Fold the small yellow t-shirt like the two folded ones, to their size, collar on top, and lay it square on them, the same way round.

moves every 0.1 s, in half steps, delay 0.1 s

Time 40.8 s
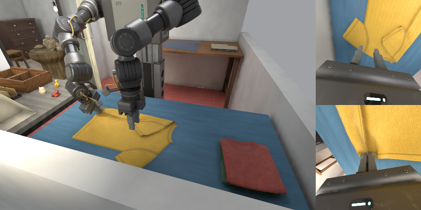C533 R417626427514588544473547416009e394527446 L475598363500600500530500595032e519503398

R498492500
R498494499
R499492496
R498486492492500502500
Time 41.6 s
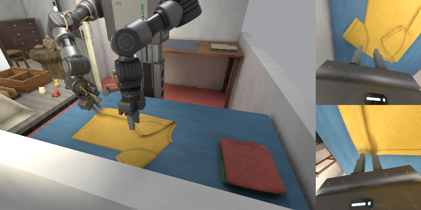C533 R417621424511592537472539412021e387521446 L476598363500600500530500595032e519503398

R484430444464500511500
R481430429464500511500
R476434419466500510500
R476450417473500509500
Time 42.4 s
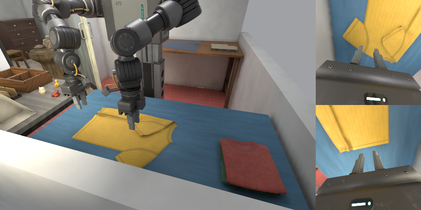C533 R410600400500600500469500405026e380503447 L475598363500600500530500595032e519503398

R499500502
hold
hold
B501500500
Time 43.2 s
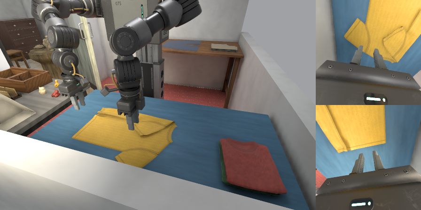C533 R409599398499600500469499405026e379503443 L475597361500600500530500595032e517503395

B522500500
hold
hold
hold
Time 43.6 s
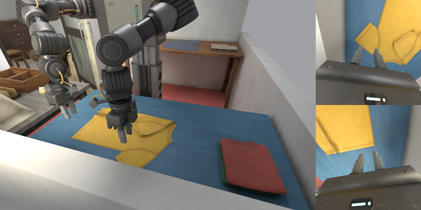C533 R404602385500600502469502405026e375503434 L470600348500600502530498595032e515502386

hold
hold
hold
hold
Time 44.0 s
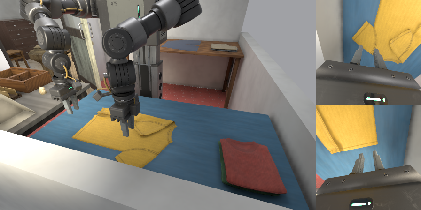C533 R406598390499600499470499405026e375503435 L472596353499600499530501595032e515502386

hold
hold
hold
hold
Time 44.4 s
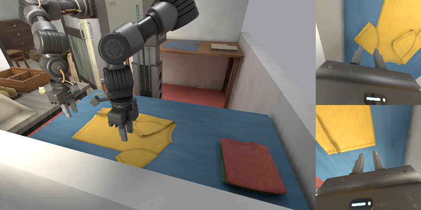C533 R405601387500600501469501405026e376504434 L471599350500600501530499595032e514503386

R497522497 L499522496500504500500
R496544493 L495548489500508500500
R496556493 L495560489500512500500
R497548495 L495552489500516500497
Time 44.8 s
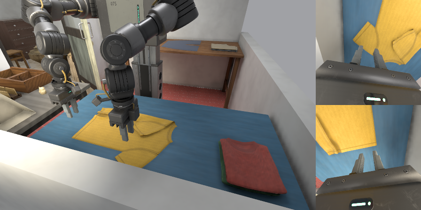C533 R405604388500600501469500405026e376506434 L471602351500600500532500595032e513505386

R497544495 L496548491500518500500
R494544493 L495546487498520500500
R494544491 L494546485498520500500
R494542491500500500497 L496544484500522500500
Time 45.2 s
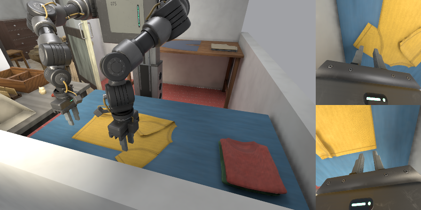C533 R404613387499600500469500405026e379513434 L470611349500600500543500590029e508512387

R496538491 L494542485500520500500
R494534493 L495538487498520500500
R497532495498500499500 L493534489498518500500
R497530495 L497532488498516500500e474542511
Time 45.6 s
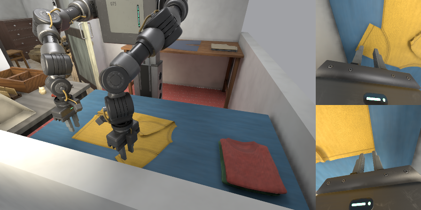C533 R403620385499600501469501405023e383519434 L469619346500600500555500584029e502519389

R497528495 L496530491500512500500e471544515
R497524495 L498528492500510500500e473540517
R499520496 L497524495500508500500
R498518499 L499520496
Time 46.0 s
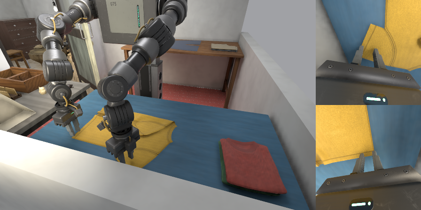C533 R402626384500600500469500405023e385524434 L468625344500600500562500578029e496526392

R498518500 L500518500
R498514500 L500512500
R500510500 L500510500
L500508500
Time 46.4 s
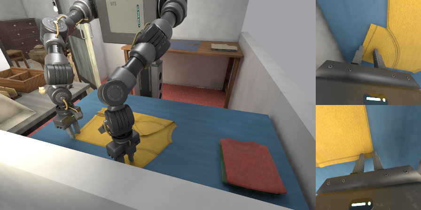C533 R402629383500600500469500405023e386527435 L468629343500600500564500577029e493530394

hold
R502502500 L500502500500500500497
hold
hold
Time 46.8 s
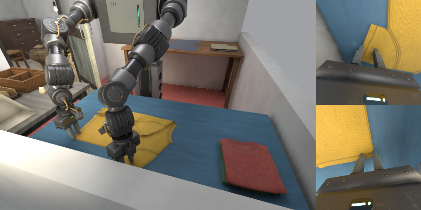C533 R402630384500600500469500405023e387527435 L468630343500600500564500577029e493531395

R500502500 L500500500500500500496
L500500500500500500509
hold
L500502500
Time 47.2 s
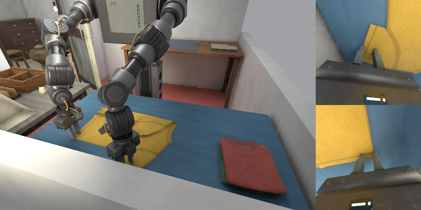C533 R402630384500600500469500405023e387527435 L468630343500600500564500577025e493531394

hold
hold
hold
R500502502500500500497 L502502501500500500496
R501502504500500500495 L503500503500500500492
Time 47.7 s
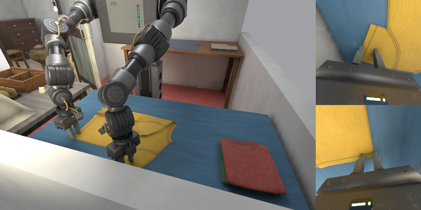C533 R402630383500600500469500405023e387527435 L468630343500600500564500577028e493531394

R501502504 L503500503
R501502504500500500497 L503502503500500500494
R501502504 L503502505
R501502504500500500497 L503500505500500500496
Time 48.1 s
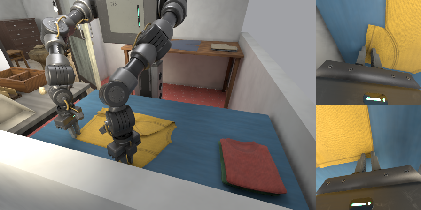C533 R402630384500600500470500405015e386527435 L469630344500600500564500577016e494530394

R501502504 L505502505
R501502506500500500496 L503502503500500500496
R502502508 L503502505
R502502508500500500495 L503500505500500500495
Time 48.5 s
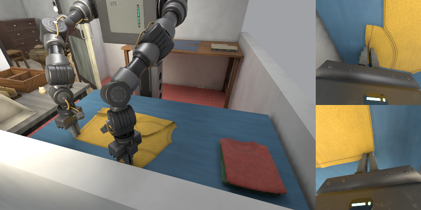C533 R402630385500600500470500405007e386527435 L469630345500600500564501577006e497529393

R501502506 L505500505
R499502504 L505502503
hold
hold
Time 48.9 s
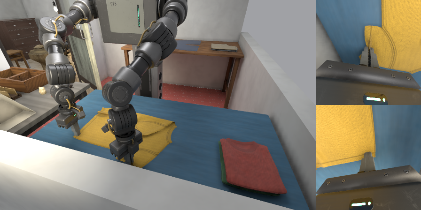C533 R403630386500600500470500405000e384526435 L470630346500600500564501577003e499529392

hold
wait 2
R500496500
R500490500500500500518
R500488500
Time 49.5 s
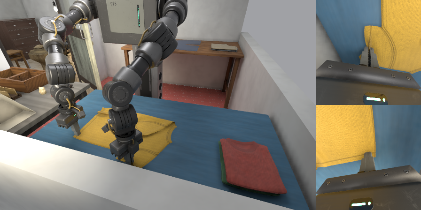C533 R403629386500600500470500405000e384526435 L470630346500600500564501577003e499529392

R500490500502500500534
R500496502504500499500
R503498503508500498500
R503502503
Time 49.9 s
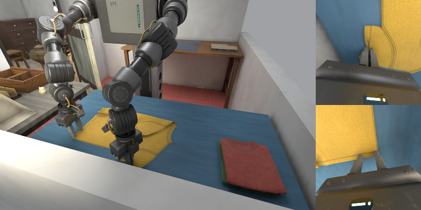C533 R403628386500600501470501405034e384525435 L470630346500600500564501577003e499529392

R502506500
R500510500
R500510500
R500508500
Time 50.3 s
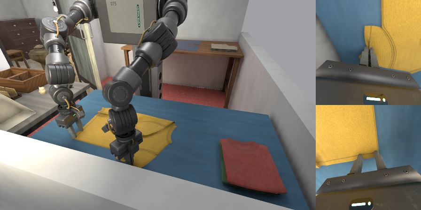C533 R403629387501600503470504405034e386526435 L470630346500600500564501577003e499529392

R500508500
hold
hold
hold
R500504502500500500496
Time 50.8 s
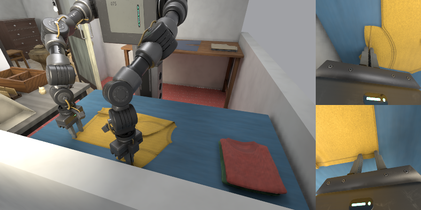C533 R403630386501600503470503405034e387527435 L470630346500600500564501577003e499529392

R501504504500500500492
R501504506
R501504506502500500496
R501504506
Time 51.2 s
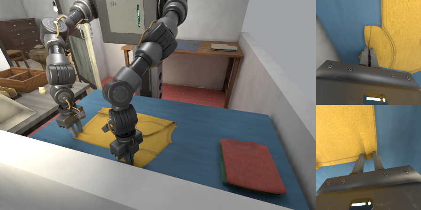C533 R403630387501600503470503405026e386527435 L470630346500600500564501577003e499529392

R501504506502500500496
R502504508
R502504508500500498496
R502504508
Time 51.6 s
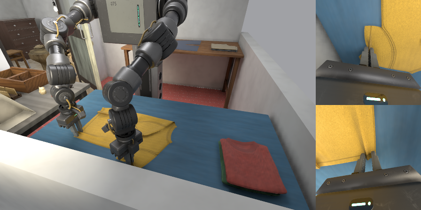C533 R403630388501600503470503405018e386527435 L470630346500600500564501577003e499529392

R501504506500500500496
R501504506
R501504506502500500497
R502504508
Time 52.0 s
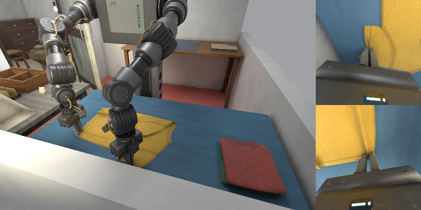C533 R404630388501600503470503405011e384527435 L470630346500600500564501577003e499529392

R502504508500500500497
hold
R501504504500500500503
R500504502
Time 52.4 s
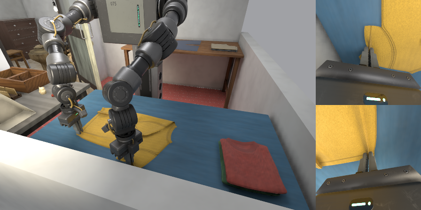C533 R404630389501600503470503405004e383526435 L470630346500600500564501577003e499529392

R500504502502500500495
hold
hold
hold
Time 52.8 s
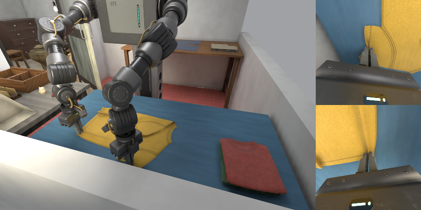C533 R404630389501600503470503405004e383526435 L470630346500600500564501577003e499529392

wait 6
R499496504494500501500 L504484507496496501500
R499486506486500503500 L506466515493490504500
R502480508483500504500 L509452520491486506500
R504478509483500506500 L509452527492486508500
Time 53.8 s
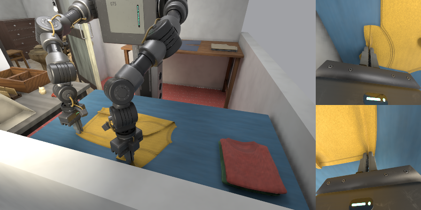C533 R404629390500600500470500405004e380525435 L471627347499600497562503579003e505525390

R505482511483500506500 L510452531492486508500
R503484512483500506500 L510454534490488509500
R503484512483500504500 L511456538489488507500
R503484514483500504500 L512456542489486507500
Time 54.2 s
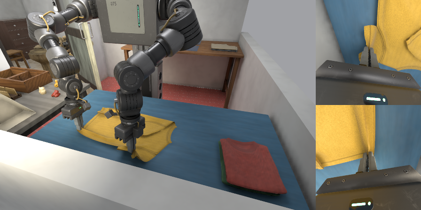C533 R405625392496599488470487406004e373522437 L472618352494599491554511584003e521518387

R504484516483500504500 L514458548491486506500
R504484517481500507500 L517460552491486506500
R506486517481500507500 L517464553491486504500
R506486517481500507500 L517466553491486504500
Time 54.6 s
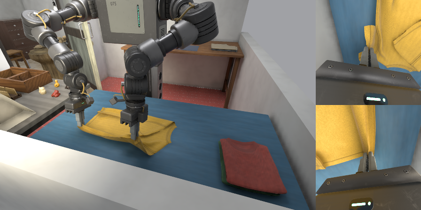C533 R405622395493597477470476408004e368520438 L475610361491598483546519587003e533514387

R504488517483500506500 L518472555489486505500
R504490517483500506500 L518476557489486505500e530486503
R504496517483500506500 L516490558489488505500e517492502
R506500517483500504500 L518504557491488504500
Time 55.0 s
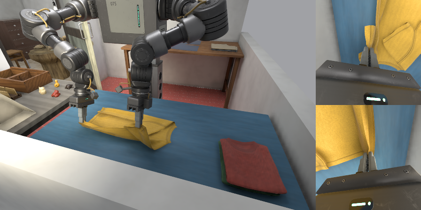C533 R407620398489593465472464411004e367519438 L478604371490596475537527589003e540511388

R504504517483500504500 L518516555491486504500
R504506517483500506500 L518522555490486502500
R506506517481500507500 L515526554488486503500
R506506517481500507500 L515528552488486503500
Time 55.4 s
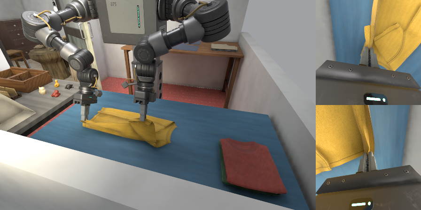C533 R408620401486588455473453416004e368521438 L482606382490594468528534590003e541513388

R506508517483500506500 L516530548488486503500
R503510514483500506500 L513530546488486503500
R503510514483500506500 L512534542488486501500e435528495
R503510512481500505500 L511534538488486501500e414516494
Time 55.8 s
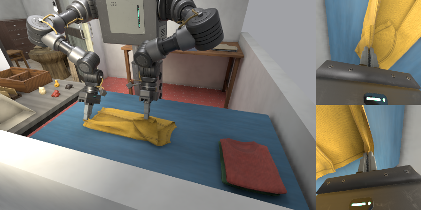C533 R409621404482582445475442422004e371526438 L485611391491591460519541589003e536520388

R502508510481500505500 L510534533488486501500e400510496
R500512510481500507500 L510534531488486501500e389518502
R502510508481500507500 L508534525488486501500e381520510
R503510505483500506500 L507532519488486501500e383524516
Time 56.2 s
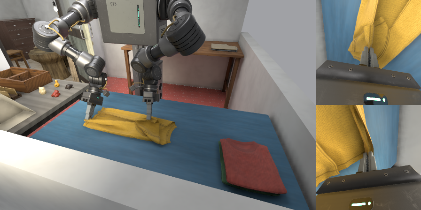C533 R409623406480574436478433430003e375531438 L487618398494588452511548587003e519523388

L502522510e419514516
R500502502494500501500
hold
hold
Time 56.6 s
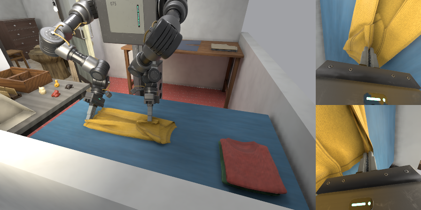C533 R409625407478568430479427435003e379536439 L487622400497585447506553585003e503526390

hold
hold
hold
hold
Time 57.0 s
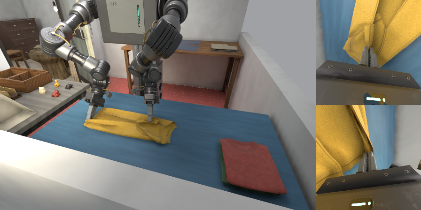C533 R410625407478568430479427435003e379537439 L488622400497585447506553585003e503526390

hold
hold
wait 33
L504500499498502500500
L507500496498506500500
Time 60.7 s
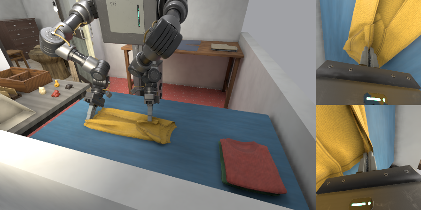C533 R410625407478568430479427435003e379537439 L488622400497585447506553585003e503526390

L513502493500508500500
L515502492500510500500
L513502493500510502500
L511502495500510502500
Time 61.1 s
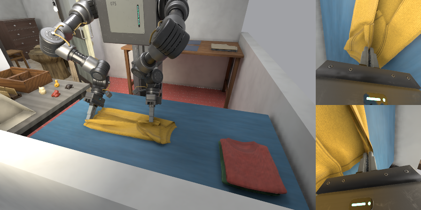C533 R410625407478568430479427435003e379537439 L490623399494585447511553584003e509526389

L509500494500508500500
L505500497e541506498
hold
hold
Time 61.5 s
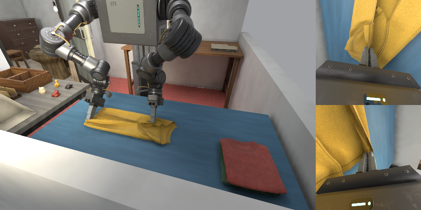C533 R410625407478568430479427435003e379537439 L491623398491585448514553584003e518525388

hold
hold
R499496496504500499500 L500486498506504499500e538488497
R499494494508500498500 L497470495510508498500e567478496
R498490490510500498500 L493454487514510497500e590470497
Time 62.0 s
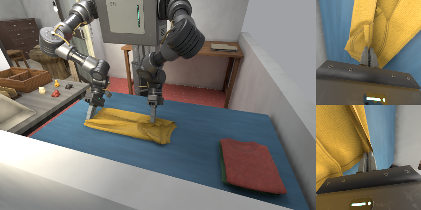C533 R409624406478569431479428434003e378536439 L491622398491586449516551584003e521526388

R498492492510500498500 L491450482514510499500e583466502
R496492493510500498500 L488450474514510497500
R496494493509500496500 L486450468514512497500
R496492491509500496500 L483452463514512497500
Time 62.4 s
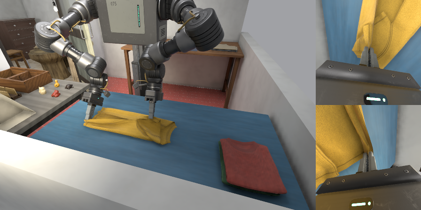C533 R409623405479574436478432430003e376531438 L489613394490590458522543587003e536519388

R496492493509500496500 L482454459514510497500
R500492492510500498500 L480460453514510497500
R498494492510500498500 L482466451516510496500
R498496492510500498500 L481474449515512494500
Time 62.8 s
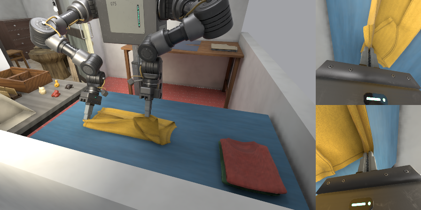C533 R409622403481578440477437426003e373527438 L486604386489594467530535589003e542510388

R496496493509500496500 L479478449513512495500
R498496492509500496500 L480484453513510495500
R498496492509500496500 L482488459513510495500
R498498492510500498500 L486494468513510495500
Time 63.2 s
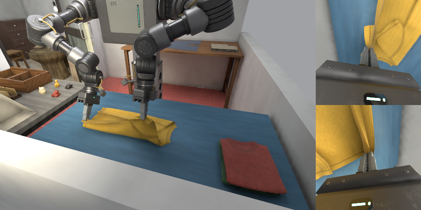C533 R408621402483582445475443422003e371524438 L482601377491597477537525590003e543505388

R496498493510500498500 L488496476511510495500
L493498487507506496500
hold
L500500500
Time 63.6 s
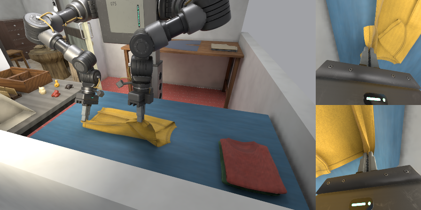C533 R408621401484585450474447419003e369523438 L480600373492598484542518589003e539504388

hold
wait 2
R500500500
hold
hold
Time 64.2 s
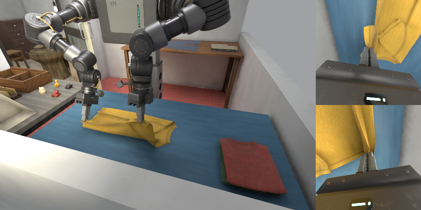C533 R408621401484585449474447419003e369523438 L480600373493598484542518589003e539504387

hold
R499500494510500498500 L494500483504504499500
R497500488517500494500 L488502466507506496500e476494496
R494500485523500492500 L480506453509508496500e463496493
R495502487525500492500 L480512451507508496500e459500493
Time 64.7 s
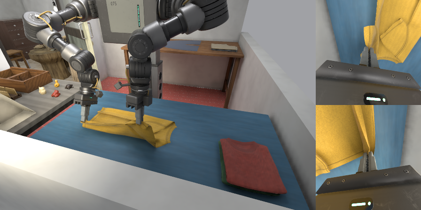C533 R407620399486588455473453416003e368522438 L479600369493599487545515588003e537504387

R495504487525500492500 L480518451507508496500
R497502486523500492500 L485522454507506496500
R496502484523500492500 L483524457507506496500
R494502485523500492500 L484526461507506494500
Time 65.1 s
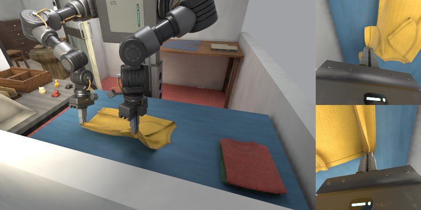C533 R407621397490595469471468410003e367520438 L475604360495600492549509587003e529505386

R495504487525500492500 L486528466505508495500
R495504487525500492500 L487526470507508494500
R495506487523500492500 L490526478507508496500
R497506486521500493500 L491520482507506496500
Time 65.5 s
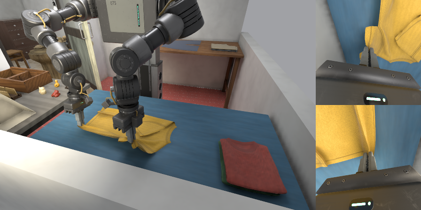C533 R405622394495599485470484406003e369519438 L473609354499600497553503584003e519509386

R498504492516500496500 L496514491503504497500
hold
hold
hold
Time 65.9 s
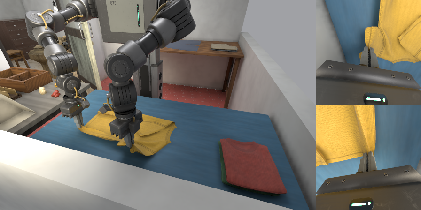C533 R405623392498600494470493405003e373520436 L472612352500600500555500583003e513512387

L500498500
hold
L500498498
hold
